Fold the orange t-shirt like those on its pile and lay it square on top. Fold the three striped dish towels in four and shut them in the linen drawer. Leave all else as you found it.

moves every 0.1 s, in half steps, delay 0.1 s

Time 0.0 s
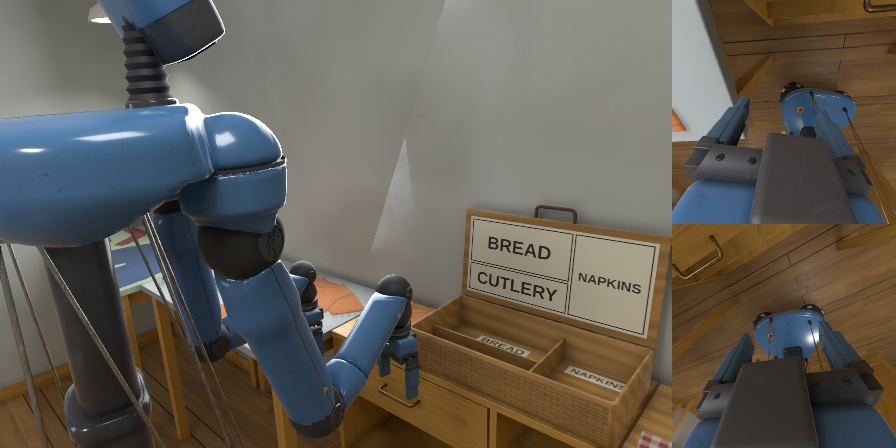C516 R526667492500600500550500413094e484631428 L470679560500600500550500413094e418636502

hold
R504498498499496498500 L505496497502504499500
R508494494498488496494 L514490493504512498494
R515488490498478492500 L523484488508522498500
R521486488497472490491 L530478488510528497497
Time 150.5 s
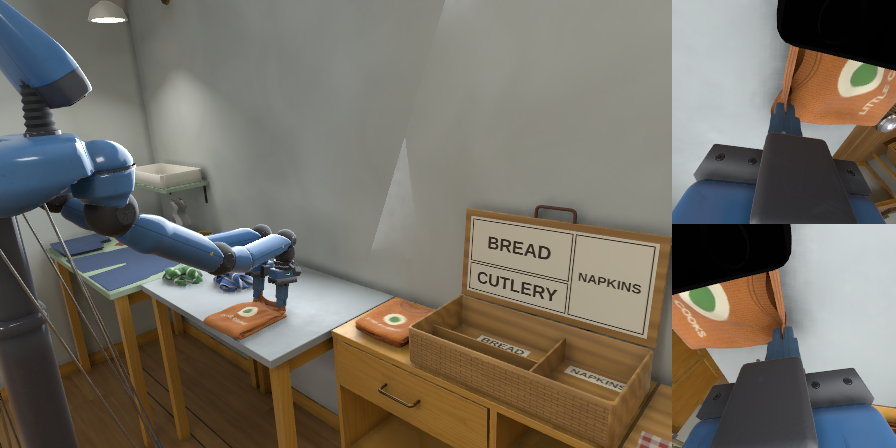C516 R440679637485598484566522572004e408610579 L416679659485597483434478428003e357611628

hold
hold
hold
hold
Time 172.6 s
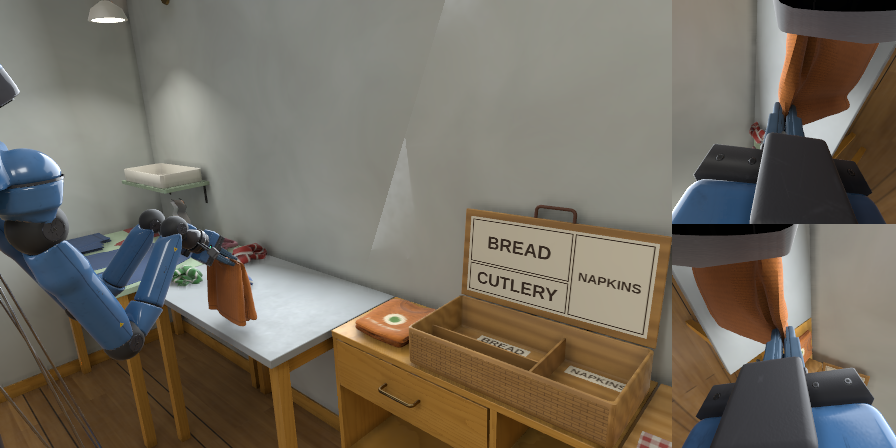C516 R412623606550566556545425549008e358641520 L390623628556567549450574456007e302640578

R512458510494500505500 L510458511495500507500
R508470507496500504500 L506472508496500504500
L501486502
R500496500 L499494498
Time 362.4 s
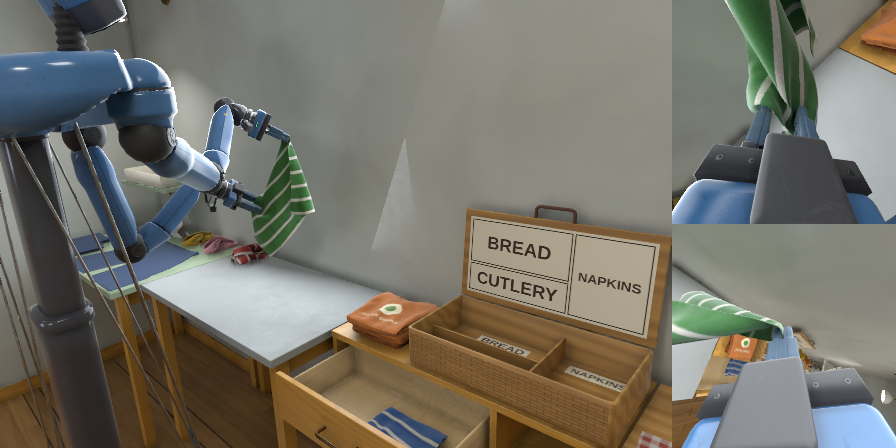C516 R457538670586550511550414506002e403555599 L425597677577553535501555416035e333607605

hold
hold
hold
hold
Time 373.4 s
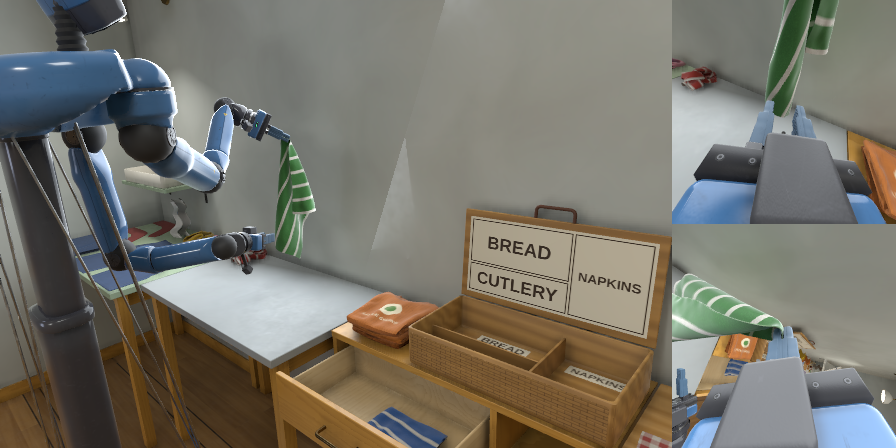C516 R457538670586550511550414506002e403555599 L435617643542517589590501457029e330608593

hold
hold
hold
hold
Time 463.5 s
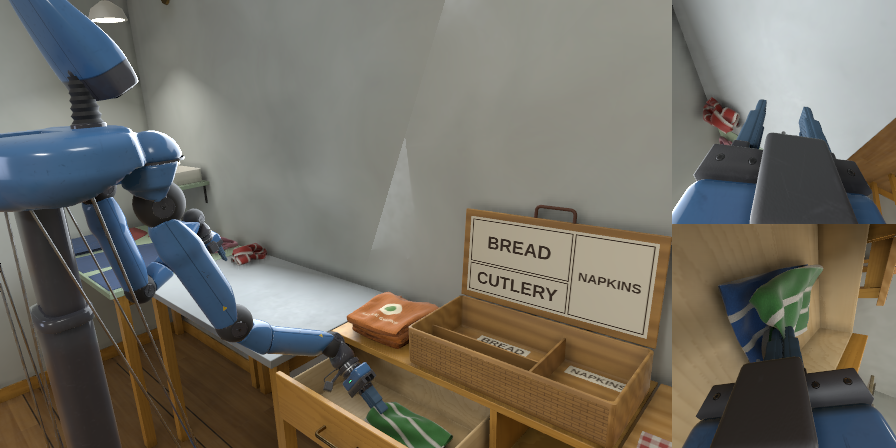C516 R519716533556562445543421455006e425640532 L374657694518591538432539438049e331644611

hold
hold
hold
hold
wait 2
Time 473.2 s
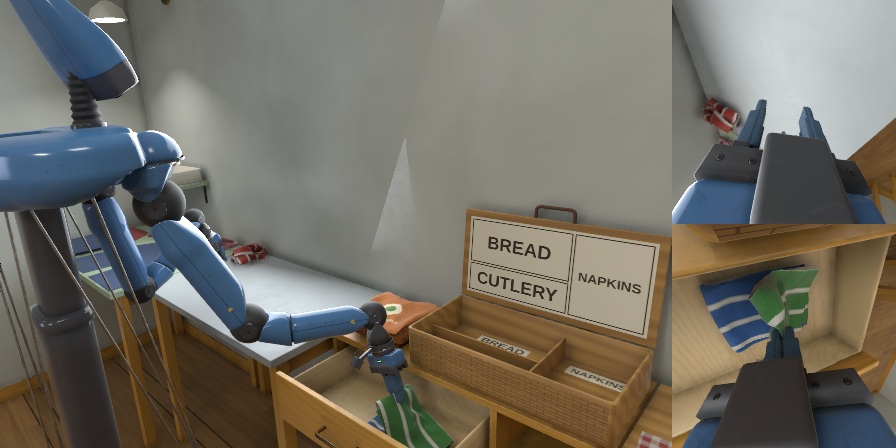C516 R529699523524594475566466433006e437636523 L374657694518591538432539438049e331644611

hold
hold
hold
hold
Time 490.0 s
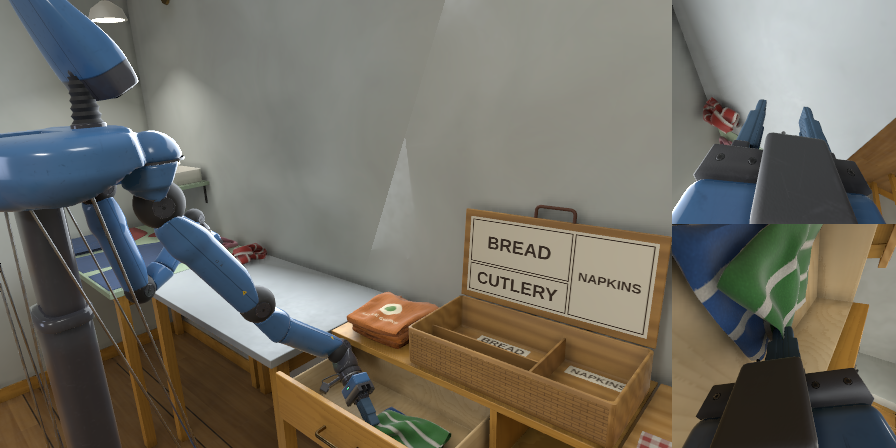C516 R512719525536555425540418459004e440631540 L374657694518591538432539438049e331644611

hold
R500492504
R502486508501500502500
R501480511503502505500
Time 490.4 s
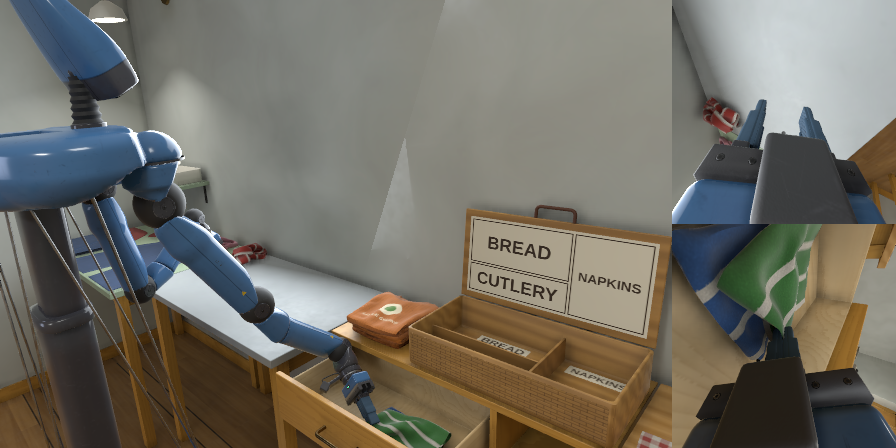C516 R512718526536556425540418459004e438633539 L374657694518591538432539438049e331644611

R504472512504502504500
R505472511504502504500
R506470508504502504500
R509470504505500506500
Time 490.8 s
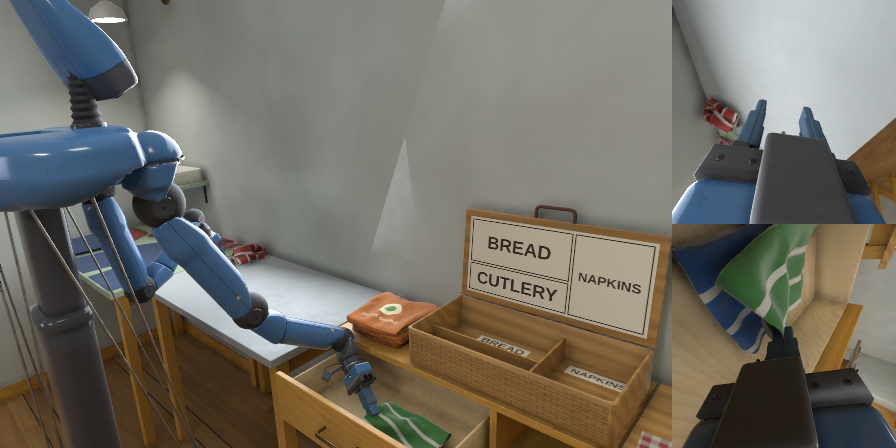C516 R513711528533560427543422455004e434635537 L374657694518591538432539438049e331644611

R510472502506500508500
R511472499505500506500
R511474499505500506500
R508478498504500504500
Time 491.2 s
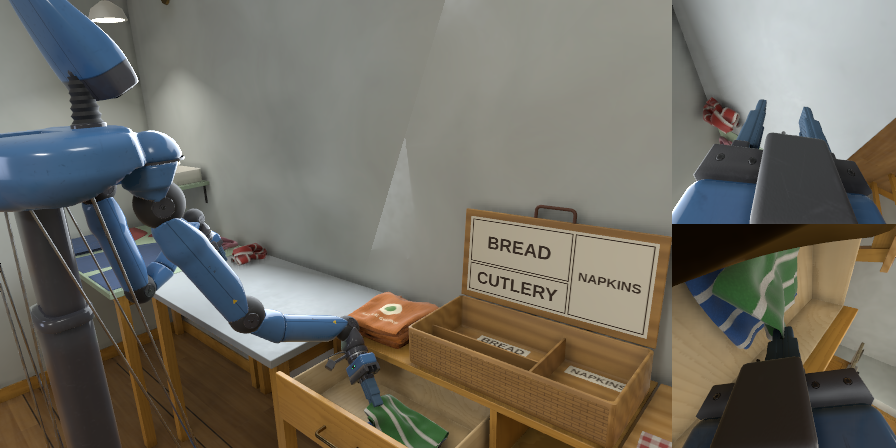C516 R515706528530564429547426452004e433636535 L374657694518591538432539438049e331644611

R508484498504500503500
R504492498
hold
hold
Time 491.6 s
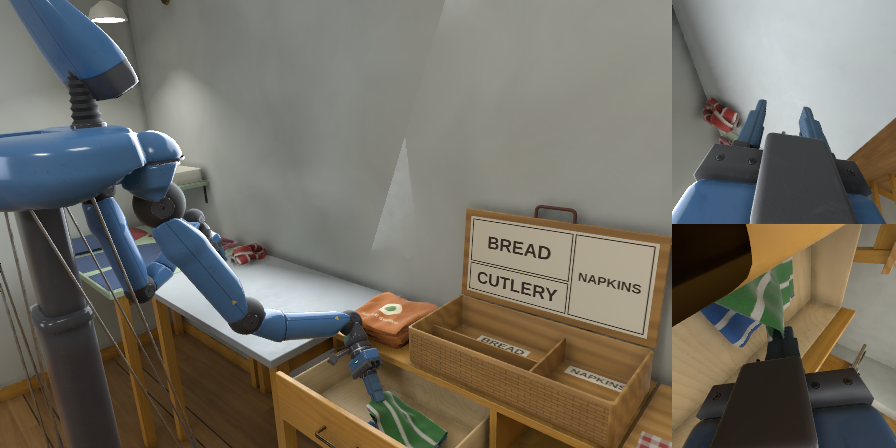C516 R516703528528566431548428450004e433636534 L374657694518591538432539438049e331644611

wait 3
R496506502
R494514505
R491522509502500499500
R490526512502498499500
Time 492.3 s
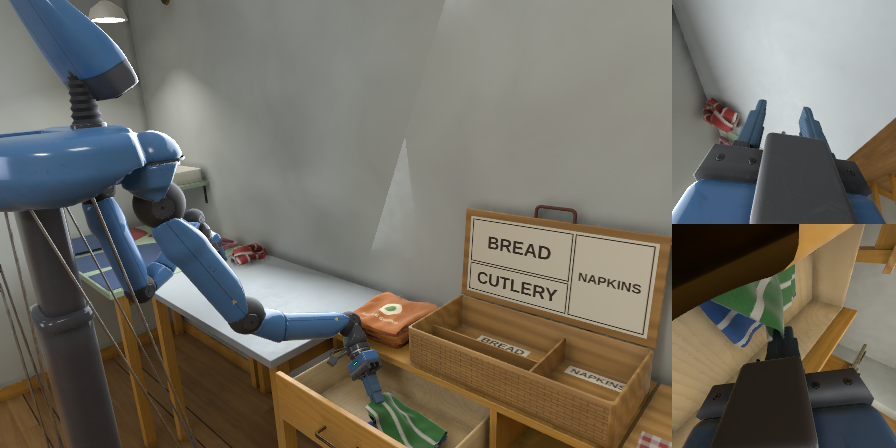C516 R516705528528566431548428451004e433636535 L374657694518591538432539438049e331644611

R490530512
R489530510502498499500
R489530510501498497500
R489530510
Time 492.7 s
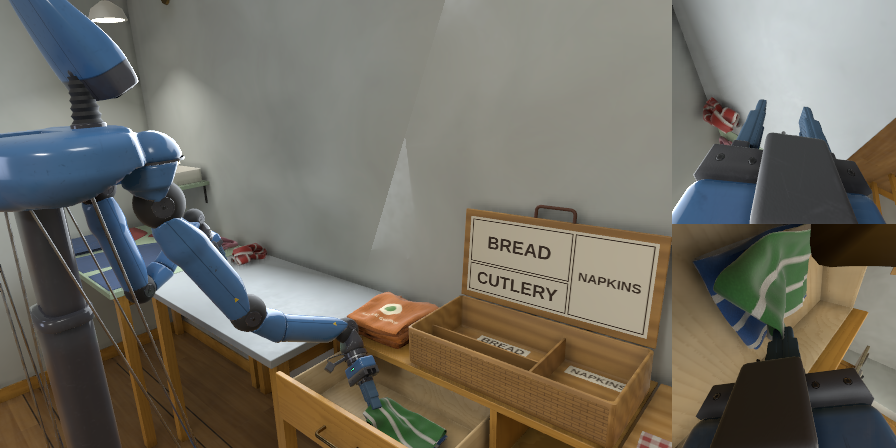C516 R513712531530567432548428450004e434635537 L374657694518591538432539438049e331644611

R491528509498498496500
R490526507
R492522506499500498500
R496514506
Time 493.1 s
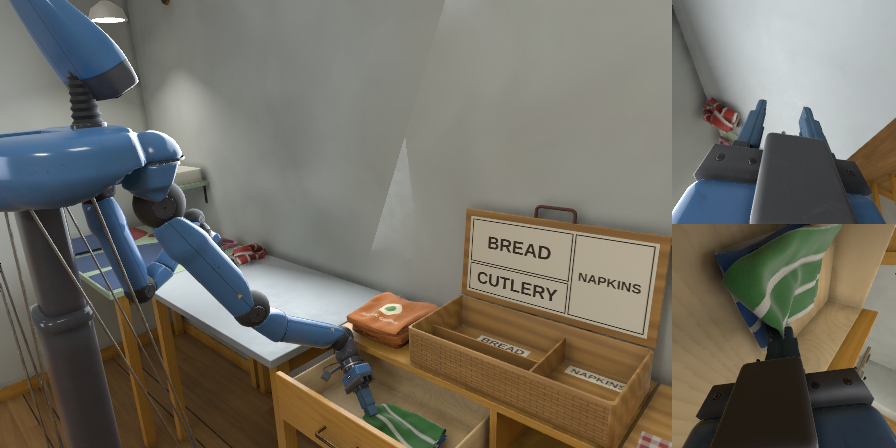C516 R511718533532565431547426452004e436634539 L374657694518591538432539438049e331644611

R496508502
hold
R500500500
hold
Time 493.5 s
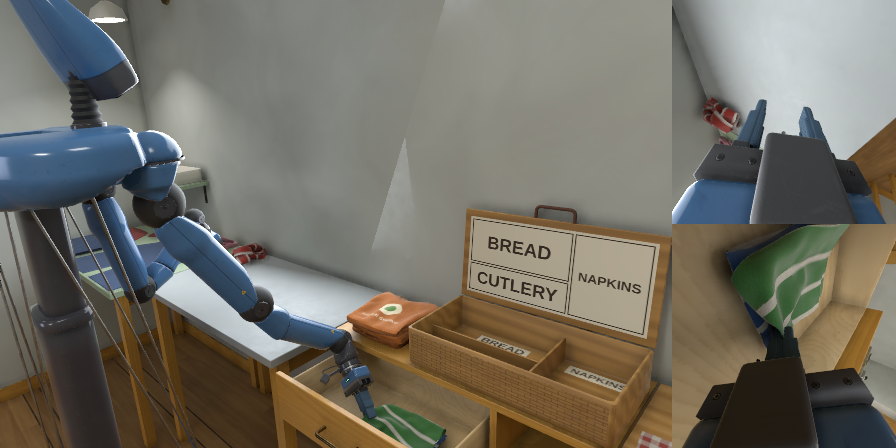C516 R510720533532565431547426452004e438632541 L374657694518591538432539438049e331644611

hold
hold
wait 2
R492500506501498497500
R488500512501496497520
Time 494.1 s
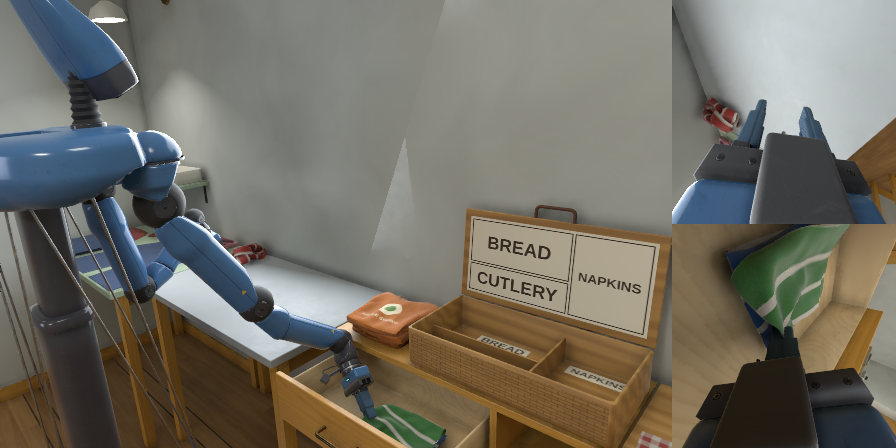C516 R510720534533565431546426452004e437633541 L374657694518591538432539438049e331644611

R491496509
R496494504502500499500
R495494507
R488494512503498501500
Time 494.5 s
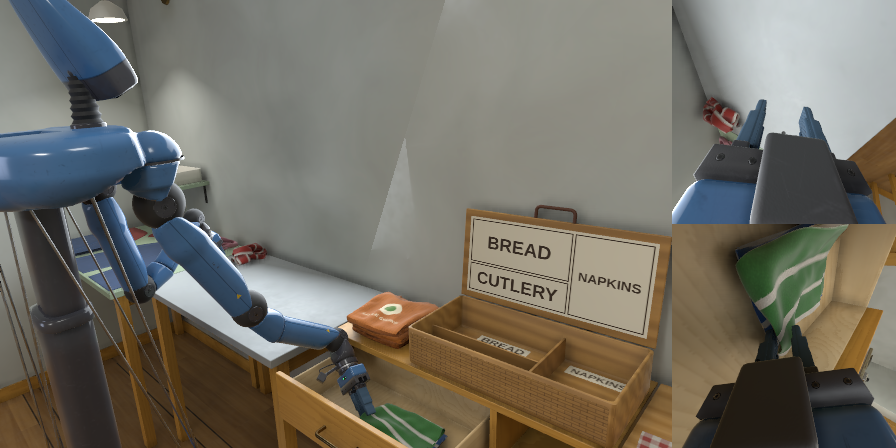C516 R509719536534565432546426452024e434634540 L374657694518591538432539438049e331644611

R483492520504494500500
R478488524508494498500
R482480522514494502500
R487474518518492505500
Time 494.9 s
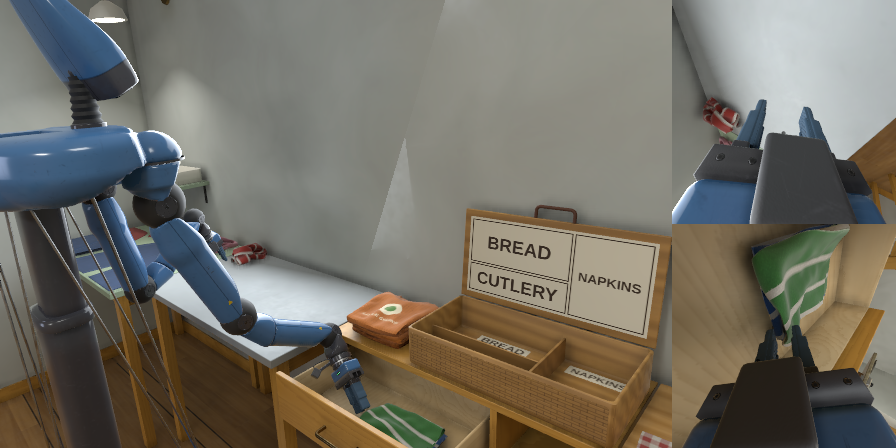C516 R505717540537569437548428450024e427638537 L374657694518591538432539438049e331644611

R491470513518492505500
R492468511518492505500
R495466507515494504500
R496466506515494504500
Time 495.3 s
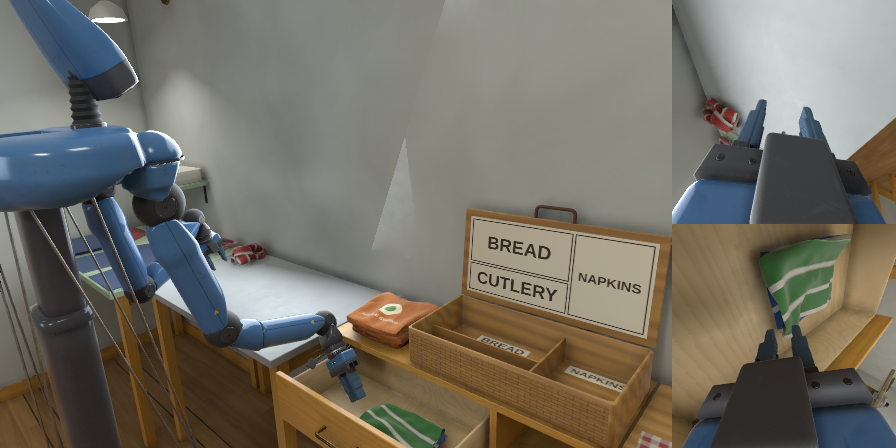C516 R502709544537579451555439443024e416643529 L374657694518591538432539438049e331644611

R498466505513494505500
R499466503511496504500
R501472502510496502500
R500482500
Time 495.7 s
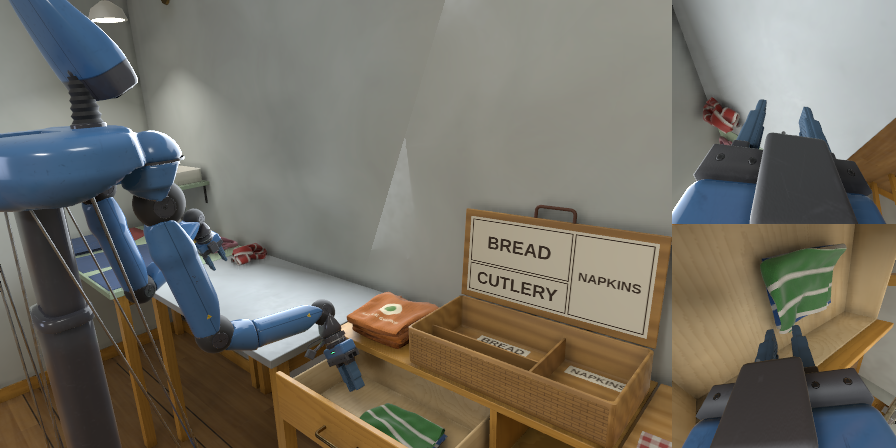C516 R502703545537584460558445440024e414644526 L374657694518591538432539438049e331644611

R500492500503500501500
hold
hold
hold
R499478503507498501500 L497494513505504502503
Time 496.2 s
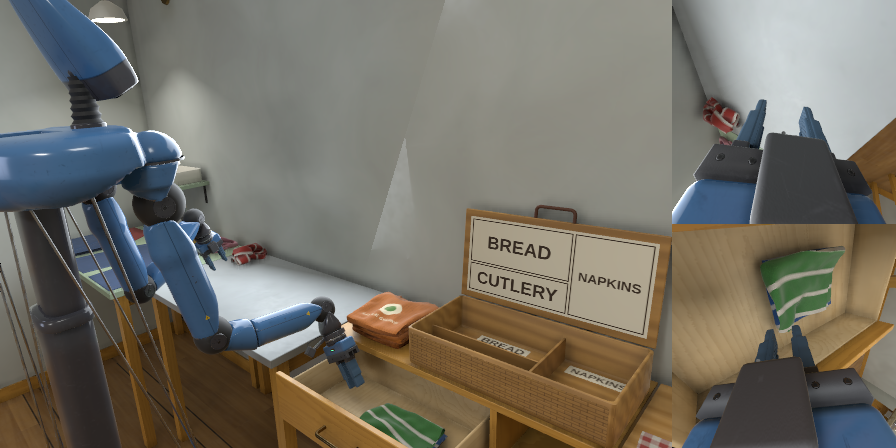C516 R502701545537585462559447439024e413644525 L374657694518591538432539438049e331644611

R496456506514496502500 L495488527509508504504
R491440513524494504500 L494482541513512507500
R487428520530492505503 L495476552515514508500
R484424521532492506500 L496476560516516510500
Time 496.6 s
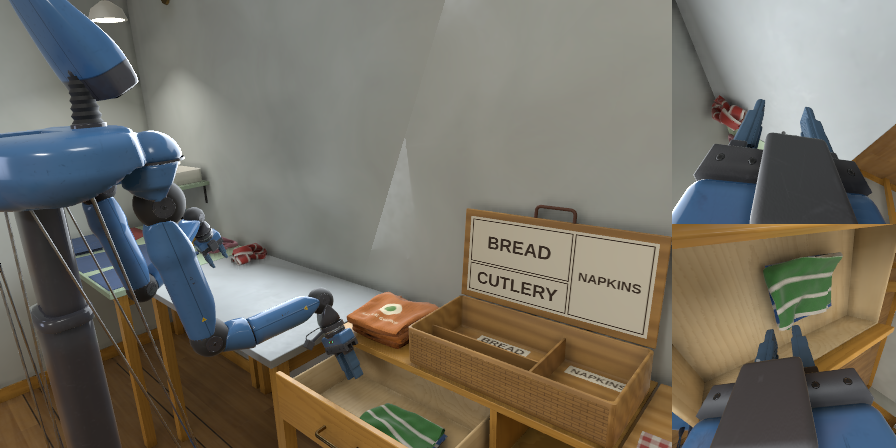C516 R501693546536589472561455435024e410645523 L374655700517589543427541444053e332643613

R481428525532492506500 L498478564519516511503
R479432530531490505500 L498480564517516512500
R478438531532488502500 L499480565518516513500
R471444537531484500500 L503480568519516515500
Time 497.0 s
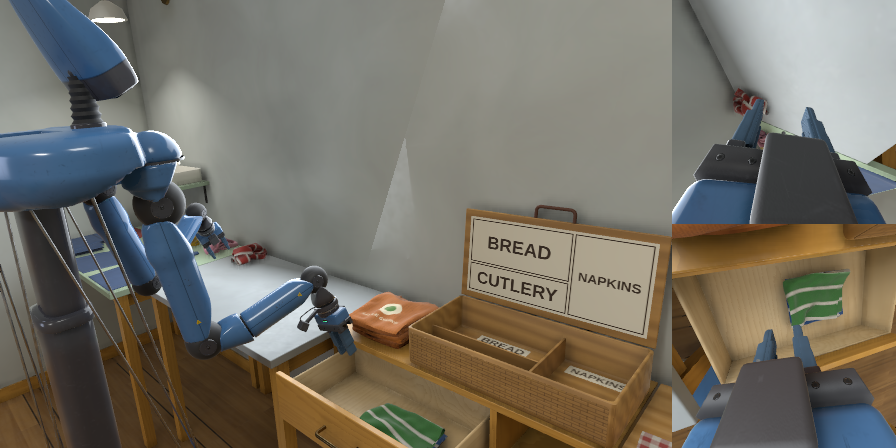C516 R497676552534594498568474431027e408645521 L373650714516584551418540459056e335641621

R466448544530482498500 L504482572517516516503
R463450547528482497500 L505482573517516516500
R461454551528484497503 L508484574517516516500
R458456554530484498500 L508488574517516516500
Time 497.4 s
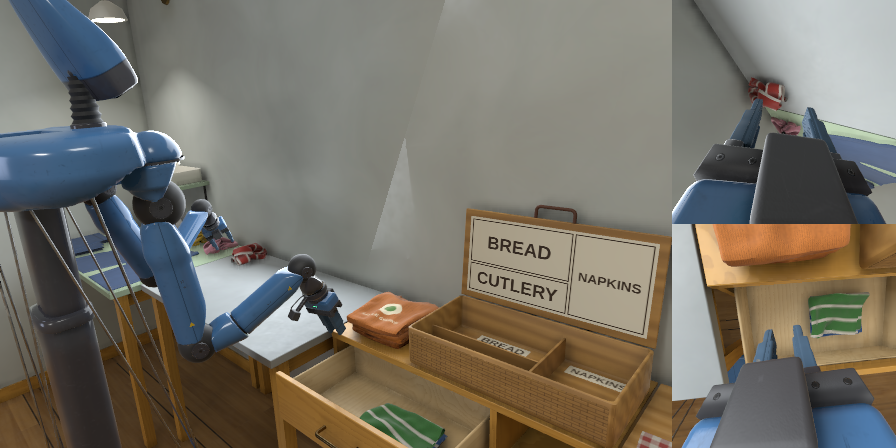C516 R490664561533591524576489436027e404646519 L374646730513579560409534475059e338637629

R456458555530482498500 L506492575517516516500
R452460557527478496500 L505496578518514518500
R448462562525476492500 L506500580517514521503
R447464564522476491500 L506502580517512521500
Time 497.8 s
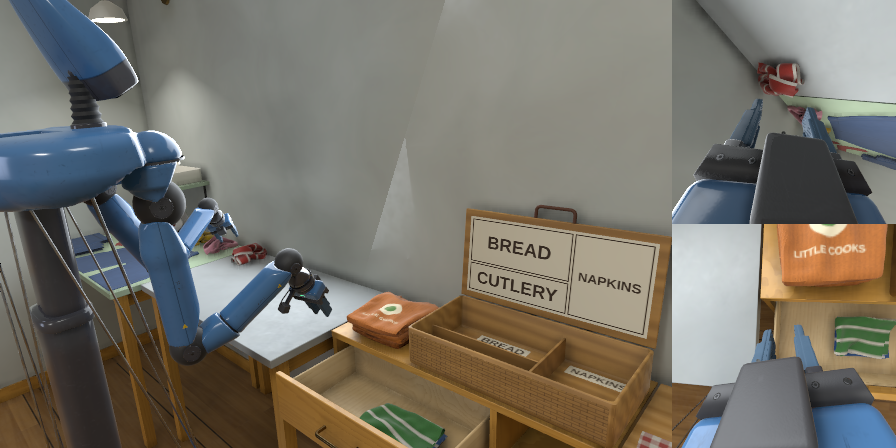C516 R478654575530581550586500448030e397646516 L375644749510572569403521492059e342630641

R445466565521476489500 L506504580516512519500
R446468567521476489500 L506508580514512520500
R447472564521476492500 L505510573513510518500
R456478551515482495500 L503508556511508513500
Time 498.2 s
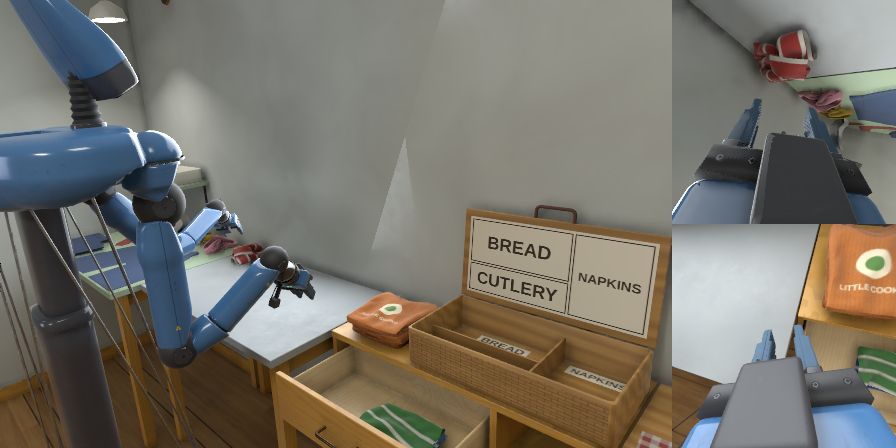C516 R467647588526571565593500463030e394646514 L376645765506566575400508501062e344624648

R470488535509488496500 L503506537509506509500
R484494517505494497500 L503504519
hold
L499500498500500500500
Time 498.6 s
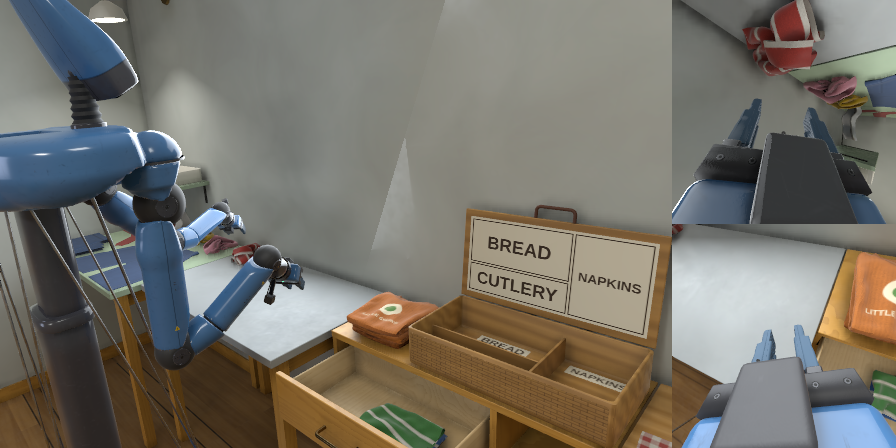C516 R460644597522565573596499472030e392646512 L377647774505562579400500506062e345618654

hold
R500502500
R500510500e501510502 L500510500e500510500
R500524500e501526502 L500524500e500526500
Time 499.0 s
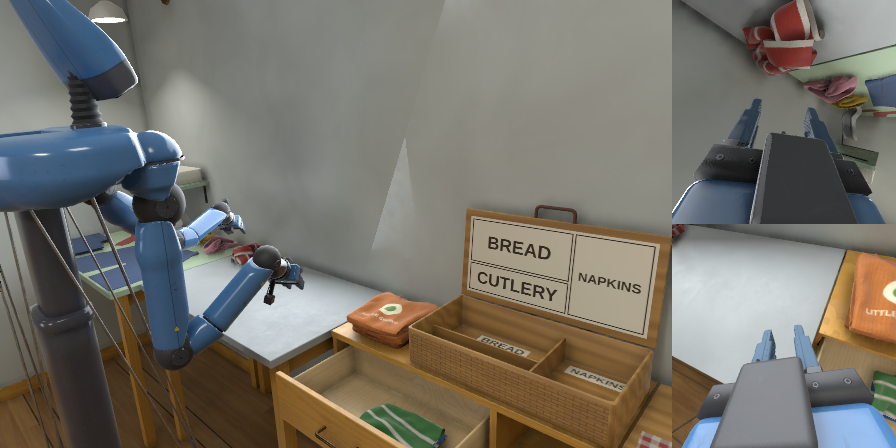C516 R460644597521565573596500472030e392646512 L377647774505561579400500506062e345619654

R500538500e500538500 L500538500e500538500
R502548499e496540497 L500548500e499542498
R500548500e496540497 L500550500e499542498
R500542500e500540500 L500542500e500542500
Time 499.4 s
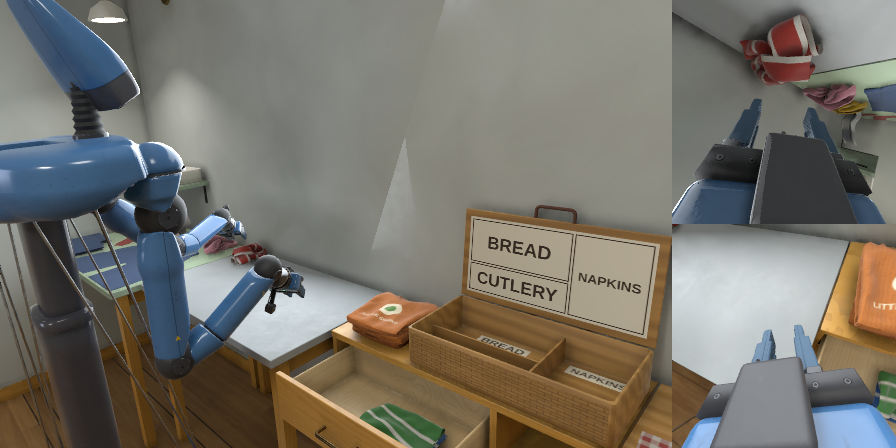C516 R460654596521565573596500472030e392655512 L377657774505562579400500506062e345628654

R500540500e500540500 L500538500e500542500
R500540500e500540500 L500538500e500540500
R500530500e504540503 L500532500e500540500
R500516500e507530505 L500516500e500530500
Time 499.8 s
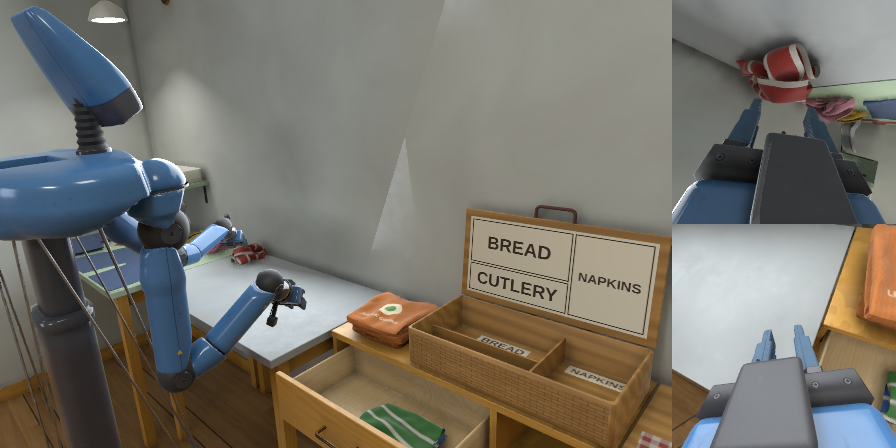C516 R460662597521565573596500472030e392662512 L377665774505561579400500506062e345635654

hold
hold
L499500498
R499500498
